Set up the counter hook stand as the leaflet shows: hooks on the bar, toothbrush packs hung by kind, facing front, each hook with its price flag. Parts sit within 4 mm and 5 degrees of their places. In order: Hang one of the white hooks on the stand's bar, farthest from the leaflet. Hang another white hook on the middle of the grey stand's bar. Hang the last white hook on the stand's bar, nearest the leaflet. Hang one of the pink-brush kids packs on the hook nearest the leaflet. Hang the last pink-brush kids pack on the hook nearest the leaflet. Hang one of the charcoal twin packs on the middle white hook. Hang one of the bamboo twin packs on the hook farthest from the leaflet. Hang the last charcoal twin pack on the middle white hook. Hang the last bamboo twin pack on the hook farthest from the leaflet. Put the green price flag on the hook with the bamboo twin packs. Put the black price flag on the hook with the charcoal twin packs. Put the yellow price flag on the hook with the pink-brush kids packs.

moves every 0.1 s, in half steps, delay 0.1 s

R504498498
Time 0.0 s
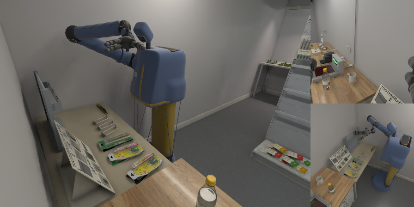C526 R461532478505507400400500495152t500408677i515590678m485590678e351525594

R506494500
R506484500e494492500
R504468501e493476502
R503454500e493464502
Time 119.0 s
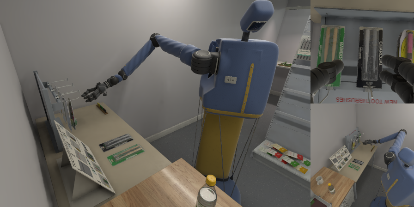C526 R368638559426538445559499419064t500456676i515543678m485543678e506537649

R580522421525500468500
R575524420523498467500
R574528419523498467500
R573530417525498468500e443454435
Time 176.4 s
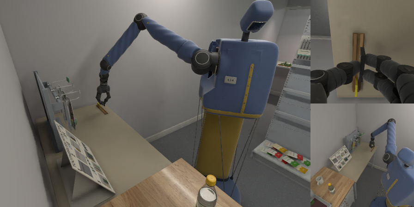C526 R388662596483598513421495439002t500487676i515511678m485511678e478499607

R480394460
R479396455
R477398451
R473400450
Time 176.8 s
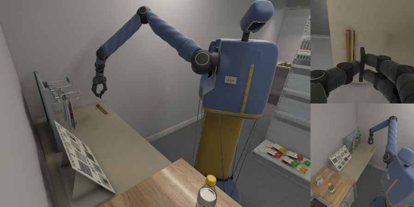C526 R384640588483598513421495439002t500487676i515511678m485511678e483488604

R467402447
R464408444e485478455
R460412440500498500500e479482450
R457414438e476488447
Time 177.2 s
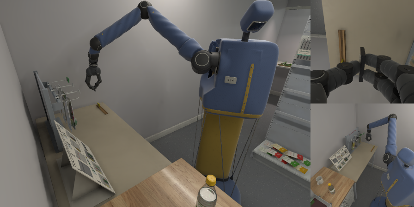C526 R377620577484598513421495439002t500487676i515511678m485511678e484481598

R454418435e470494441
R453422433e467496436
R448428432e461500430
R450434434e458506428
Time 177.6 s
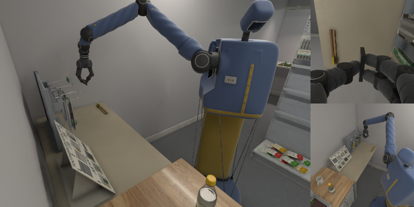C526 R367603563483598513421495439002t500487676i515511678m485511678e481476586

R453444439e461510430
R459454447e464514436
R471466464e470514453
R482478478499500501500e478514468
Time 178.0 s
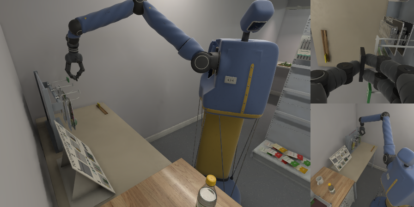C526 R357591550484598513421495439002t500487676i515511678m485511678e475476573

R494488492
hold
R504494501
hold
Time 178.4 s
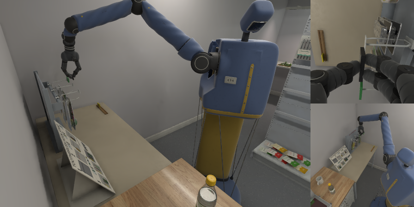C526 R354589547484598513421495439002t500487676i515511678m485511678e474476569

hold
hold
R503496503
R504496504
hold
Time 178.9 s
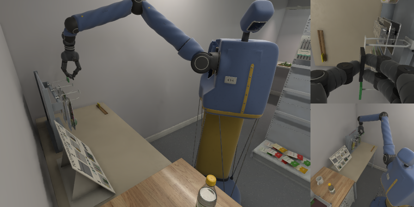C526 R354589547483598513421495439002t500487676i515511678m485511678e474476569

hold
hold
R505502494499500501500
R508508486497498503500
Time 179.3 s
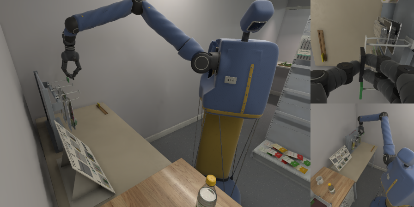C526 R354589547483598513421494439002t500487676i515511678m485511678e474476569

R509512481497498503500
R511512483497498503500
R508512486
R505512491500500503500
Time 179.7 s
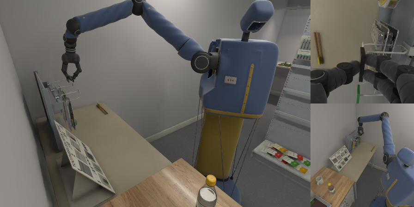C526 R355592543481598511422492438002t500487676i515511678m485511678e474477572

R504508496499500501500
R503504500
hold
hold
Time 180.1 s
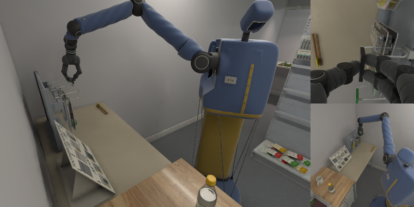C526 R355594542481598510422491438002t500487676i515511678m485511678e474478573

R504496501
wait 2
R504500501
R504504501
R503506500
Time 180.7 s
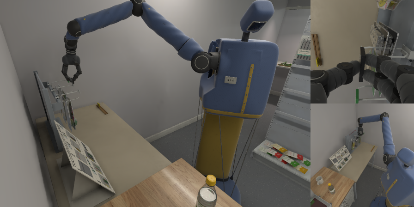C526 R355594542480598510422491438002t500487676i515511678m485511678e474478573

R503506500
R504496501
hold
hold
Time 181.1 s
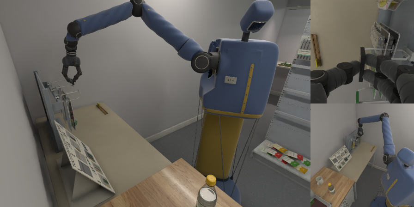C526 R355596542481598510422491438002t500487676i515511678m485511678e473479574

hold
hold
hold
R501494501501500501500
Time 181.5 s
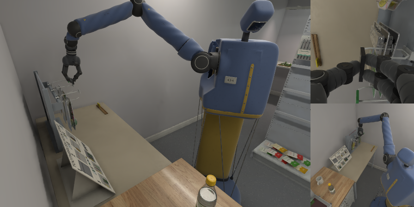C526 R356595542480598510422491438002t500487676i515511678m485511678e474478574

R501490501
R501490499
R501492499
hold
